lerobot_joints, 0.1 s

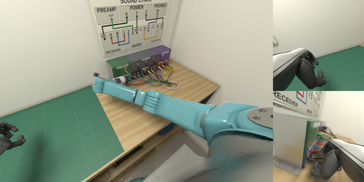R joints 61 7 -51 59 -14 -102 131, 663 -240 39, 50 -19 -84, -7 -98 18, 12, tips 18 28 107, 17 67 107, 6 43 74. L joints 31 54 -31 130 17 -69 78, 525 242 119, 38 -28 -88, -90 -32 -29, 12, tips 17 -28 107, 17 -66 108, 6 -44 74. Torso joints 272. Base. Head -33 45. Camera 150 -44 509, 59 -39 -71, -55 -84 0
{"right_j1.pos": 61.0, "right_j2.pos": 6.8, "right_j3.pos": -50.7, "right_j4.pos": 59.3, "right_j5.pos": -14.4, "right_j6.pos": -101.6, "right_j7.pos": 131.2, "right_grip.pos": 13, "right_thumb_x.pos": 17.7, "right_thumb_y.pos": 27.6, "right_thumb_z.pos": 106.5, "right_index_x.pos": 17.4, "right_index_y.pos": 66.5, "right_index_z.pos": 107.3, "right_middle_x.pos": 5.8, "right_middle_y.pos": 43.2, "right_middle_z.pos": 74.2, "left_j1.pos": 30.8, "left_j2.pos": 53.9, "left_j3.pos": -31.0, "left_j4.pos": 130.4, "left_j5.pos": 16.9, "left_j6.pos": -69.0, "left_j7.pos": 77.8, "left_grip.pos": 12, "left_thumb_x.pos": 17.5, "left_thumb_y.pos": -28.1, "left_thumb_z.pos": 106.7, "left_index_x.pos": 17.5, "left_index_y.pos": -66.2, "left_index_z.pos": 107.8, "left_middle_x.pos": 6.0, "left_middle_y.pos": -43.6, "left_middle_z.pos": 73.8, "t1.pos": 271.9, "forward.pos": 0.0, "left.pos": 0.0, "turn_left.pos": 0.0, "pan.pos": -33.1, "tilt.pos": 45.0}

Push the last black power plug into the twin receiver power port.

{"right_j1.pos": 59.9, "right_j2.pos": 8.8, "right_j3.pos": -51.3, "right_j4.pos": 68.0, "right_j5.pos": -13.9, "right_j6.pos": -102.3, "right_j7.pos": 127.6, "right_grip.pos": 12, "right_thumb_x.pos": 17.8, "right_thumb_y.pos": 27.5, "right_thumb_z.pos": 106.3, "right_index_x.pos": 17.4, "right_index_y.pos": 65.4, "right_index_z.pos": 108.1, "right_middle_x.pos": 5.7, "right_middle_y.pos": 43.2, "right_middle_z.pos": 74.4, "left_j1.pos": 30.8, "left_j2.pos": 53.9, "left_j3.pos": -31.0, "left_j4.pos": 130.4, "left_j5.pos": 16.9, "left_j6.pos": -69.0, "left_j7.pos": 77.8, "left_grip.pos": 12, "left_thumb_x.pos": 16.7, "left_thumb_y.pos": -28.0, "left_thumb_z.pos": 106.7, "left_index_x.pos": 17.1, "left_index_y.pos": -66.4, "left_index_z.pos": 107.6, "left_middle_x.pos": 5.7, "left_middle_y.pos": -43.9, "left_middle_z.pos": 73.8, "t1.pos": 272.0, "forward.pos": 0.0, "left.pos": 0.0, "turn_left.pos": 0.0, "pan.pos": -33.2, "tilt.pos": 45.0}
